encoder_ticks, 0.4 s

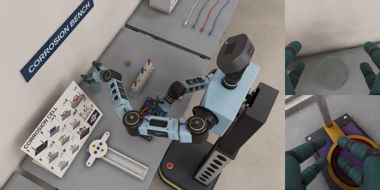R joints 5 12 -55 116 23 -59 87, 323 146 929, 24 74 -63, 90 -42 -15, 15, tips 19 -16 131, 19 15 131, -19 15 131, -19 -15 131. L joints 77 27 -89 67 -144 40 -31, 746 137 1031, 81 -10 -57, -12 -99 0, 92, tips 19 54 131, 19 -54 131, -19 -54 131, -19 54 131. Torso joints 781. Base. Camera 49 750 2329, 25 -43 -87, -84 -54 3
2108,2180,1419,3362,2312,1375,3036,15,19,-16,131,19,15,131,-19,15,131,-19,-15,131,2925,2352,1030,2814,405,2508,1695,92,19,54,131,19,-54,131,-19,-54,131,-19,54,131,781,0,0,2048

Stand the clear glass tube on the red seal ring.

2154,2139,1463,3488,2282,1194,3115,37,19,-27,131,19,27,131,-19,27,131,-19,-27,131,2875,2323,1025,2760,346,2463,1732,92,19,54,131,19,-54,131,-19,-54,131,-19,54,131,781,0,0,2048
